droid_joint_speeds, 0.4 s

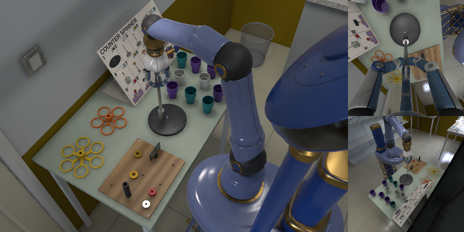R joints 17 13 0 96 0 71 -147, 470 -130 269, 0 0 -100, -63 77 0, 7, tips 0 -11 146, 9 5 146, -10 6 147. Torso joints 529. Base. Camera -27 550 1156, 33 -51 -79, -86 -51 -2

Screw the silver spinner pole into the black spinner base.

[0.13, 0.07, -0.05, -0.08, 0.03, 0.02, -0.23, 1.00, 0.000, 0.000, 0.000, 0.000, 0.000, 0.000, 0.000, 0.000, 0.000, 0.000, 0.000, 0.000, 0.000]
